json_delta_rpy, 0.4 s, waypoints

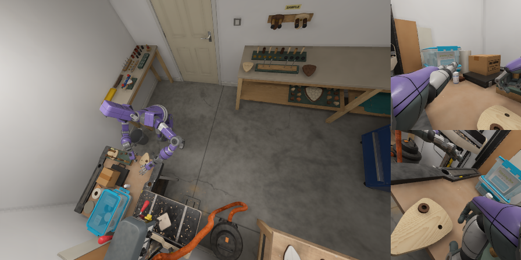R 463 -48 71, 0 0 -100, 92 38 0, 26, tips 16 19 107, 16 75 108, 6 44 74, -10 40 66. L 515 130 99, 11 -65 -75, -89 28 -37, 30, tips 56 -104 74, 27 -144 97, 4 -153 102, -18 -144 97. Base. Camera 472 1034 1553, -31 -30 -90, -29 93 -21

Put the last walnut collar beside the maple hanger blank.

{"right": {"position": {"x": -10.6, "y": -161.7, "z": 12.8}, "rotation": {"roll": 0.0, "pitch": 0.4, "yaw": 1.0}, "thumb": {"thumb_x": 0.1, "thumb_y": 0.5, "thumb_z": 0.0}, "index": {"index_x": 0.0, "index_y": 0.1, "index_z": 0.0}, "middle": {"middle_x": 0.0, "middle_y": -0.1, "middle_z": -0.8}, "ring": {"ring_x": 0.0, "ring_y": 0.0, "ring_z": 0.1}}, "left": {"position": {"x": 0.3, "y": 0.2, "z": 0.3}, "thumb": {"thumb_x": -0.2, "thumb_y": -0.1, "thumb_z": 0.0}, "index": {"index_x": -0.2, "index_y": 0.5, "index_z": 0.4}, "middle": {"middle_x": 0.0, "middle_y": -0.1, "middle_z": -0.1}, "ring": {"ring_x": 0.0, "ring_y": -0.7, "ring_z": -0.2}}, "base": {"forward": 0.0, "left": 0.1, "turn_left": 0.0}}
